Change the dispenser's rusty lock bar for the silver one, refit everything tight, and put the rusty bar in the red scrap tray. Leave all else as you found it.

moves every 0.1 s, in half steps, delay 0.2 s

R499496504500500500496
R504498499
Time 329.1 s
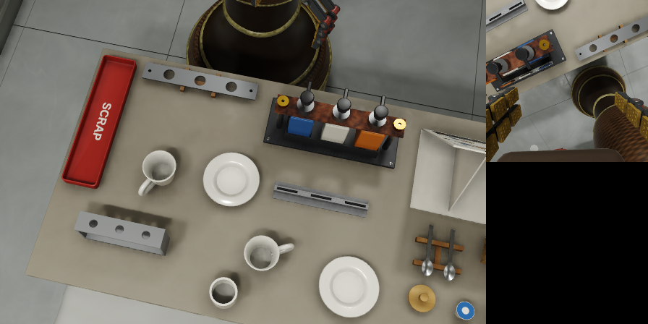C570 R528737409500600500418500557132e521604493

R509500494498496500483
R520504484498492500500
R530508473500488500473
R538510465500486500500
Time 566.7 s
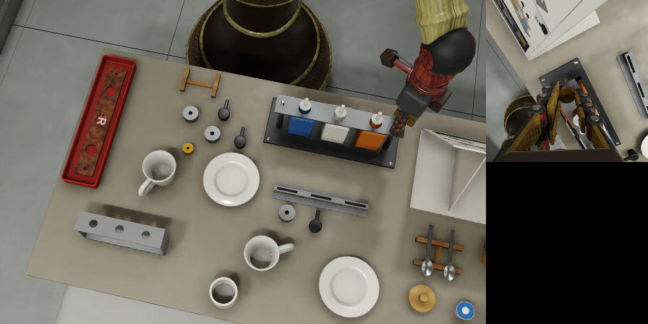C570 R588771373500600500438500421022e552640451

R499496504500528500500
R499496504500560500500
R499496504500588500500
R499496504500602500500
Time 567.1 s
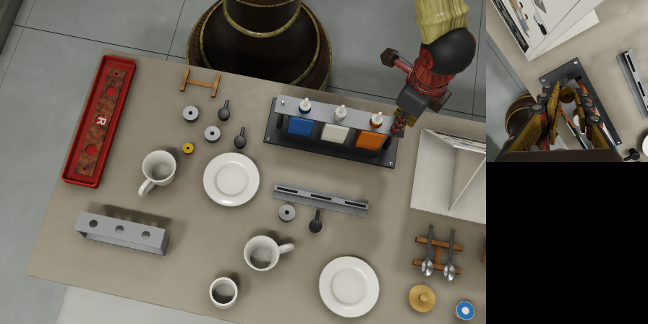C570 R588771373500600500429500430021e552639451

R499496504500610500500
R499496504500610500500
R499496504500610500500
R499496504500612500500
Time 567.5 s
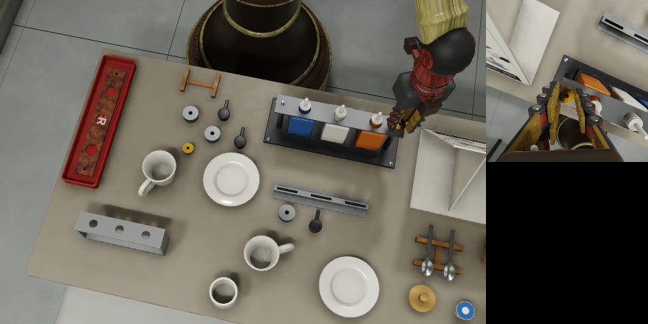C570 R588771373500600500400500496021e552639451

R499496504500612500500
R499496504500608500500
R499496504500588500500
R499496504500564500500
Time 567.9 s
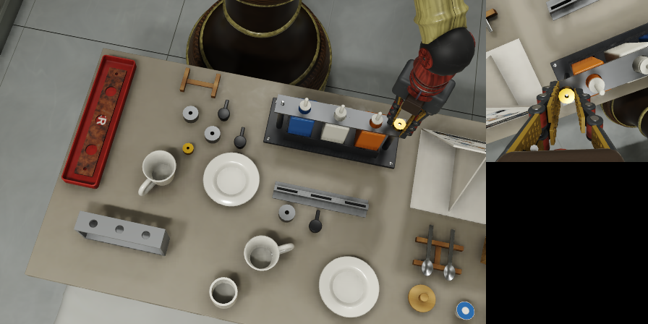C570 R588771373500600500421500561021e552639451

R499496504500552500500
R499496504500548500500
R499496504500544500500
R499496504500540500500
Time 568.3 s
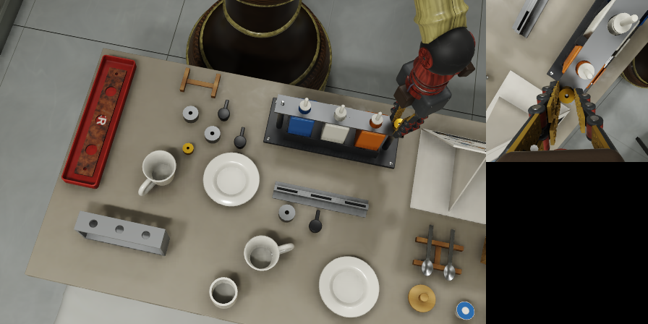C570 R588771373500600500462500592021e552639451

R501496504500532500500
R501496504500524500500
R501496504500514500500
hold
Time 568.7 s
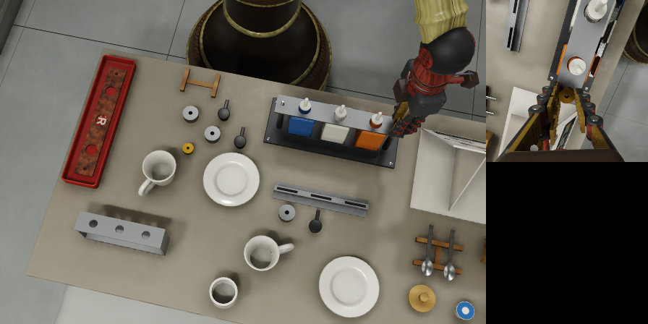C570 R588771373500600500490500600021e552639451

hold
R501496504500502500510
R501496504500502500508
hold
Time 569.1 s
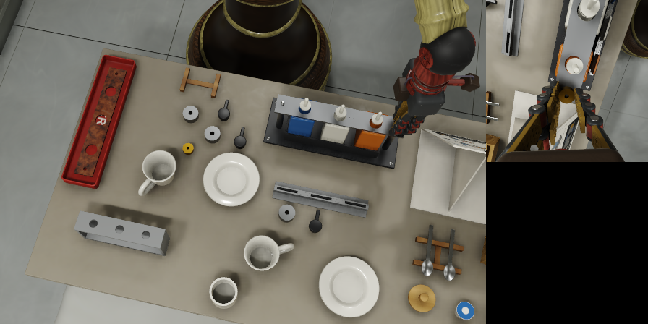C570 R588771373500600500494500600021e553639451

hold
hold
hold
hold
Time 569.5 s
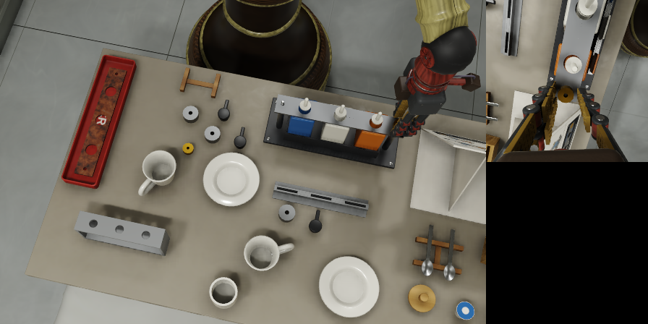C570 R588771373500600500495500600030e553639451

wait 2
R500486502
R500476502
R500458502498496500500
R497446504500492500500
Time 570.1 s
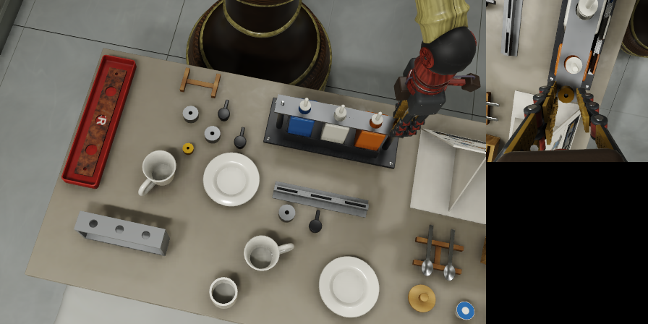C570 R588771373500600500495500600030e553639452

R489444504500488500500
R477456503500486500500
R454476503500484500500
R433488501500482500500
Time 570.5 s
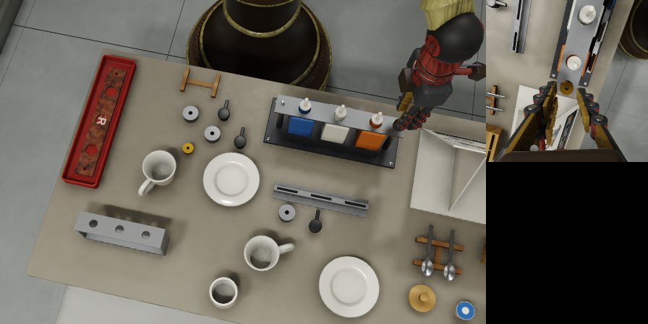C570 R586760373500600500489500599030e550633456

R410496502502476500500
R392496501500472500503
R379496502500470500503
R373496503500470502500
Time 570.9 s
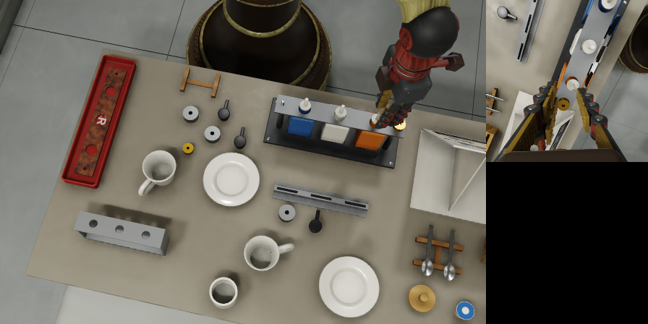C570 R574759373500600500477500597030e544631456

R371496501500468502500
R371496501500468502500
R371496501500468502500
R371496503500468502500
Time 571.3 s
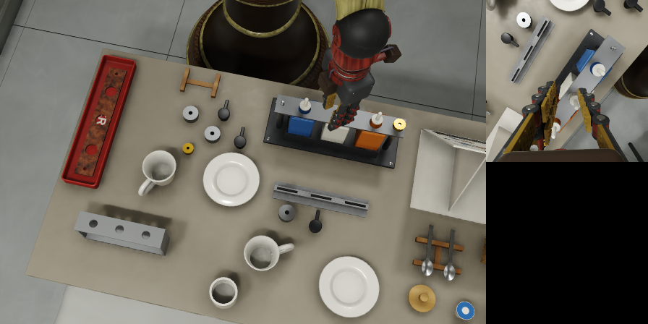C570 R545759372501600500453501588033e529627457

R371496503500466502500
R371496501500466502500
R371496501500468502500
R371496501500468502503
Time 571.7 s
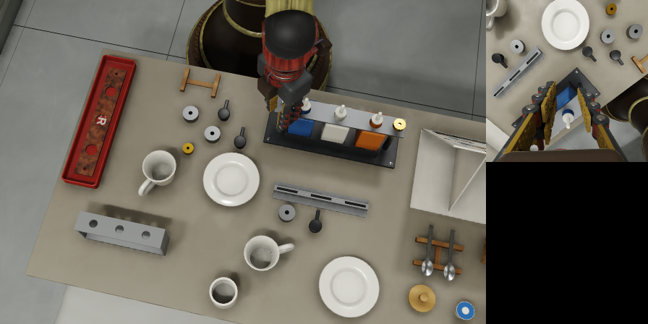C570 R522759372501600500436501577033e520626458

R375498501499468504500
R381504503499468504500
R400520502500470502500
R422540501500470502500
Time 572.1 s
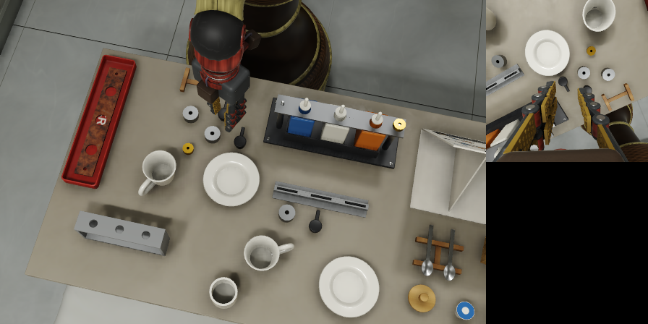C570 R495759372501600500420501560033e508628457

R451568502500470502500
R471588502500470502500
R489596502500472502500
R498590502500476502500
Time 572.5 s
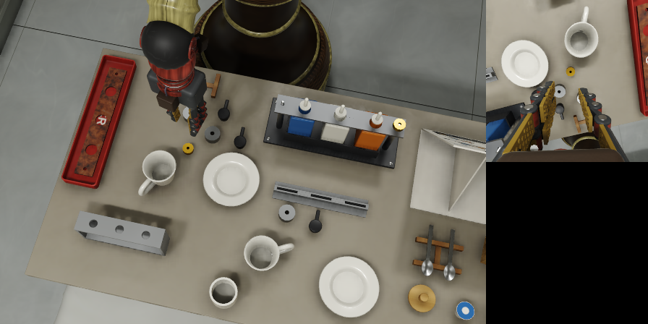C570 R478767372501600500409501541036e499633453

R502574502498482502500
R501556504498488502500
R501536504
R502524502
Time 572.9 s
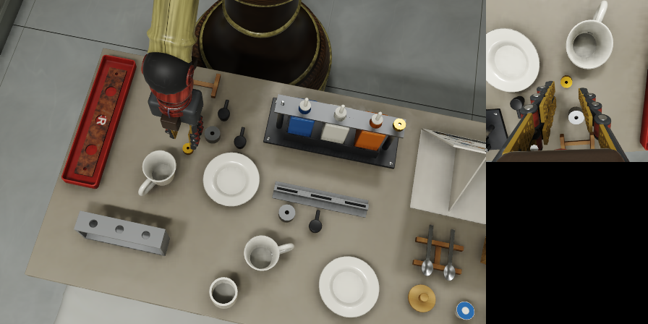C570 R476788371500600500403500523036e496645445

R502510502
hold
hold
hold
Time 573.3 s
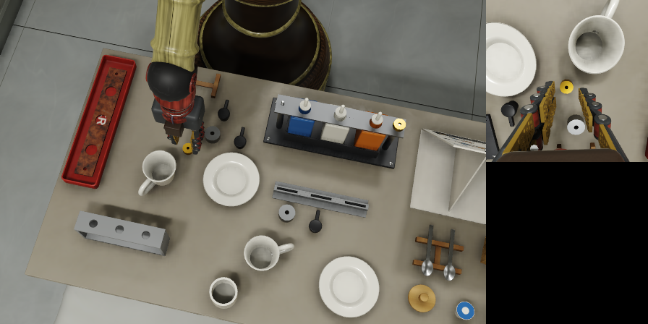C570 R477792372500600500402500522036e496648443

R500504502500498500500
R500516500
R500530500
R500538502
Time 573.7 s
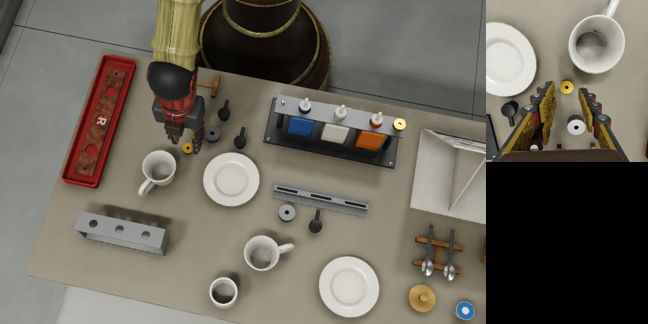C570 R477793372500600500402500521036e496648443

R499534504
R499522504
R500508502
hold
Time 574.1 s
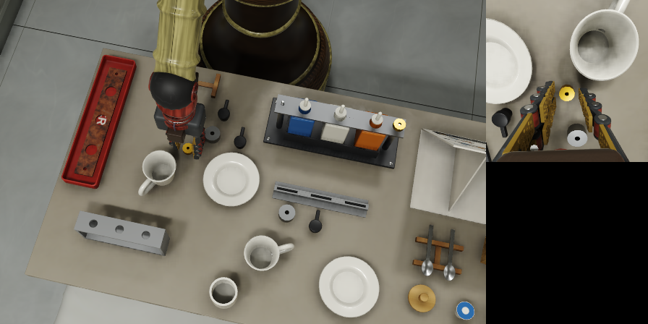C570 R477800371500600501402500521036e495653440

hold
R500496502500500500481
Re496502489
hold
hold
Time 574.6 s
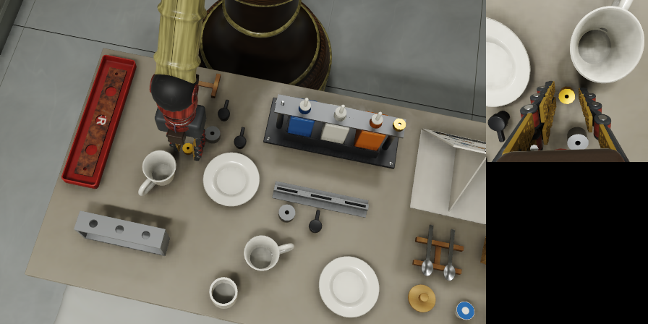C570 R477802371500600500402500521036e495654440

hold
R501496504
hold
hold
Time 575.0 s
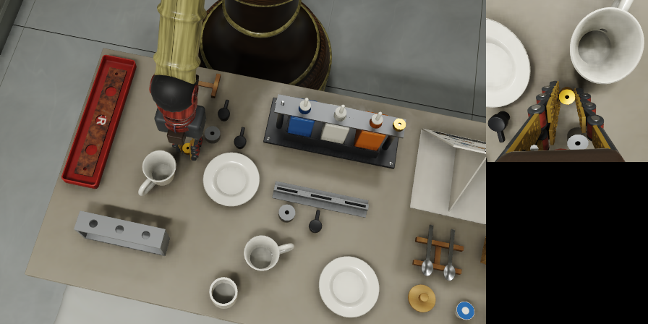C570 R477802371500600500402500521023e495654439

hold
hold
R499488504
R499478504498498500500
R500462502498484500500
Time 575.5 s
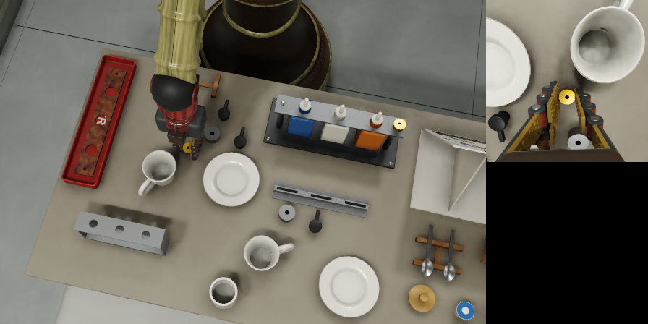C570 R477802371500600500402500521022e495654439

R500450502500464500500
R500434502500438500500
R504426503500418500500
R515422505500404500500
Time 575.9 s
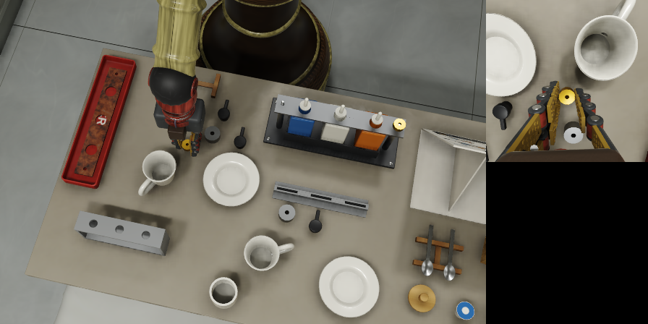C570 R477794372500600500400500504022e496647443

R531430510502396500500
R549442518502394500500
R563452521500394500500
R575458523500394500500
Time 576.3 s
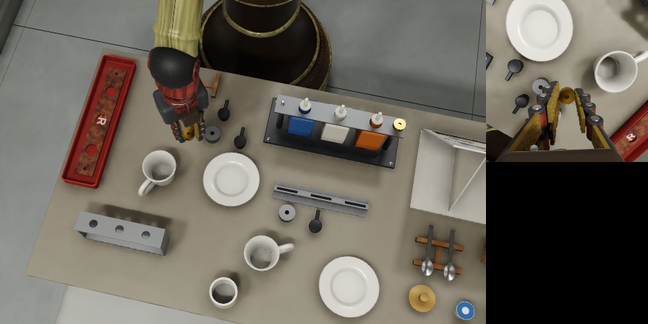C570 R480781372500600499416500446022e499640448

R577460524500394500500
R577458524502394500500
R575458523502394500500
R575458523500394498500
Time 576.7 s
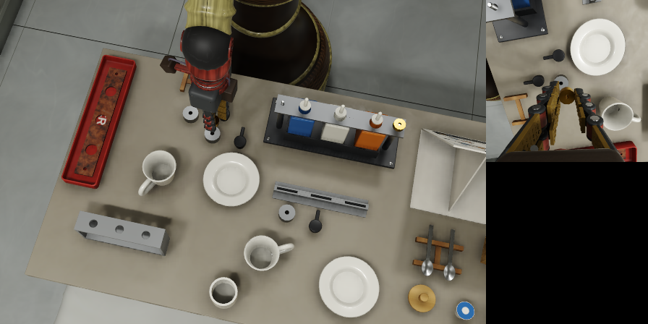C570 R496772377500600499486499401022e509630455

R577460524500394498500
R576460526500394498500
R573460523500398500500
R565464521500408500500
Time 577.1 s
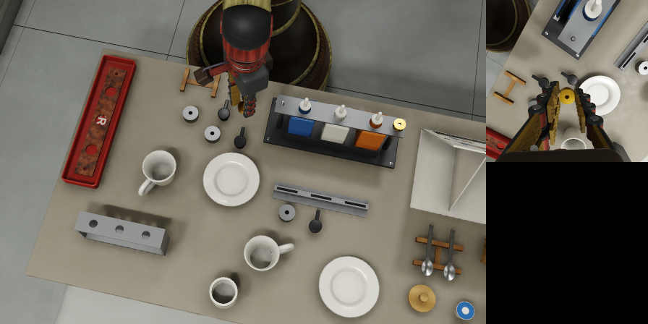C570 R510765381500600499550500414022e515625460

R556470517502422500500
R542480515502440498500
R528488512500458498500
R515500507500478498500
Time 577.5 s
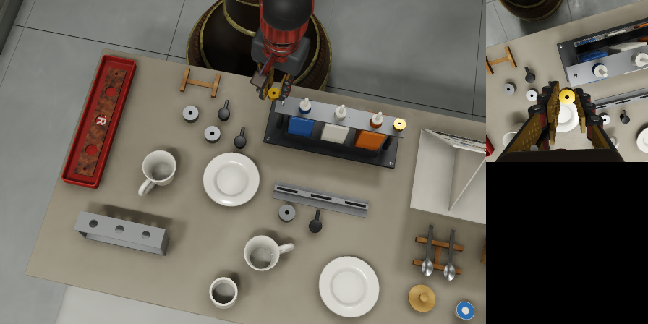C570 R524758385499600499593501463022e521621466

R505508505
hold
hold
hold
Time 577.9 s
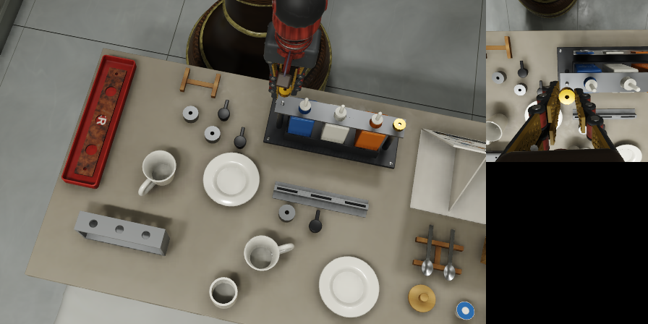C570 R528759386500600500598500482022e523621466

hold
R500498502
R499502504
R499506504
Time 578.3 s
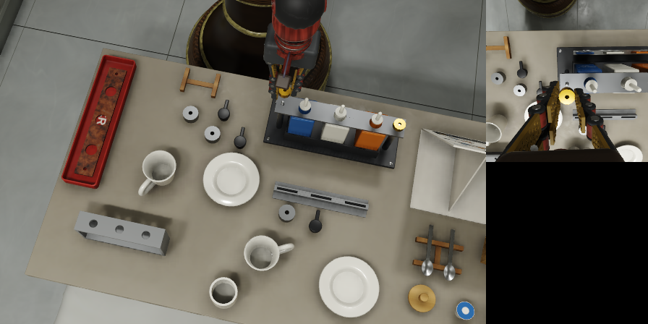C570 R528759386500600500598500482022e523621466

R499508506
R499508504
R499508504
R500508502
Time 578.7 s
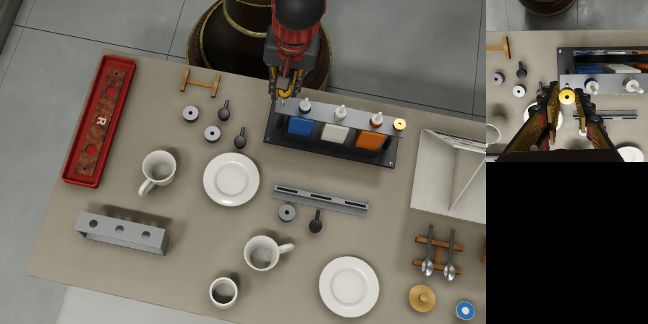C570 R528760386500600500598500482022e523621465

R500508502
R500508502
R499506504
R499506504
